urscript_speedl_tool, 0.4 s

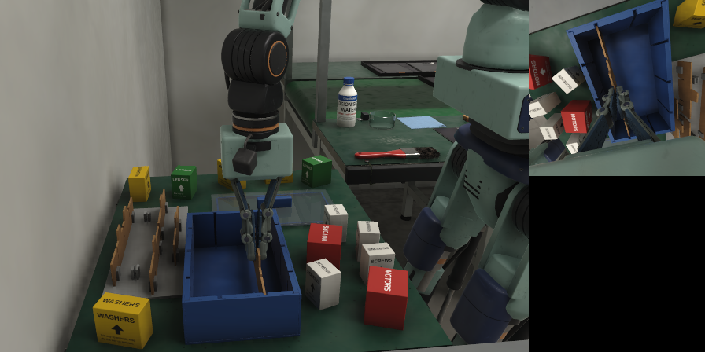R -11 388 653, 0 100 0, -99 0 -11, 2. Camera 1217, 0 39 92, 100 0 0

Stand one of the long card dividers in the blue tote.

speedl(in_tool([0.000, 0.001, 0.042, 0.01, 0.00, 0.00]), a=5)
rq_move(222)
